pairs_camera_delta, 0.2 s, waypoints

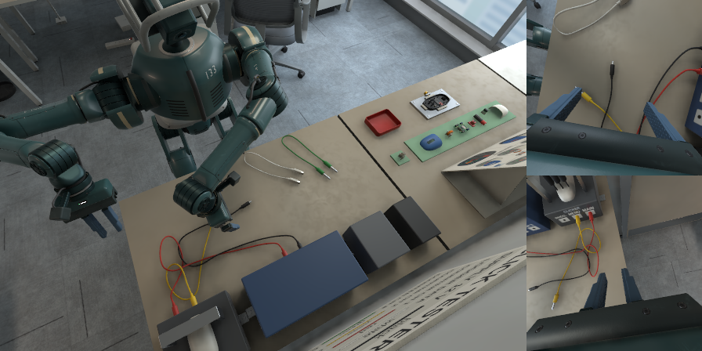R -374 130 652, 20 79 58, -90 39 -21, 27. L -105 93 759, 21 24 95, 44 84 -31, 110. Base. Camera 813, 0 -49 -87

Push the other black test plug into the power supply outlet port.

R: position x=+0 y=+0 z=+0 | L: position x=+13 y=+0 z=-4 rotation rx=-1.4 ry=+3.6 rz=-6.4
